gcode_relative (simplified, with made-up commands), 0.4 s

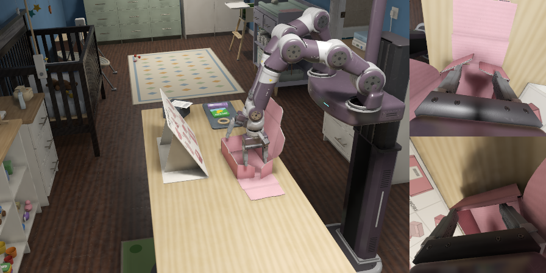R 475 -105 74, 37 -4 -93, -92 13 -37, 93. L 459 119 82, -2 0 -100, 100 1 -2, 70. Base. Camera 875 1510 961, -13 -88 -47, -98 17 -4

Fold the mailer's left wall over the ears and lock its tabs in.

T1 G91 G1 X4.7 Y-10.1 Z9.0 A5.7 B1.2 C-14.8 S93.6
T2 G91 G1 X0.9 Y-0.7 Z-0.3 A0.0 B0.0 C0.0 S69.9
